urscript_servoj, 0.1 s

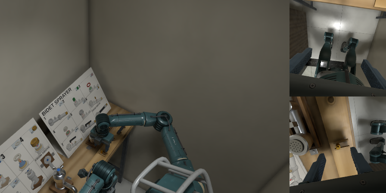R joints 101 40 -91 89 98 -96 133, 506 -201 910, 0 0 -100, -99 -10 0, 56. L joints 135 29 -87 112 136 -97 86, 280 67 1081, 0 0 -100, 0 -100 0, 110. Torso joints 264. Base. Camera 12 428 2116, 31 -64 -71, -82 -55 14
servoj([1.7590, 0.6983, -1.5952, 1.5507, 1.7123, -1.6718, 2.3233]) # right
rq_move(126) # right
servoj([2.3555, 0.5066, -1.5255, 1.9464, 2.3719, -1.6919, 1.5073]) # left
rq_move(0) # left
set_torso([0.264])
set_base([0.000, 0.000, 0.0000])

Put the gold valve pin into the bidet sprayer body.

servoj([1.7535, 0.7011, -1.5963, 1.5562, 1.7088, -1.6675, 2.3241]) # right
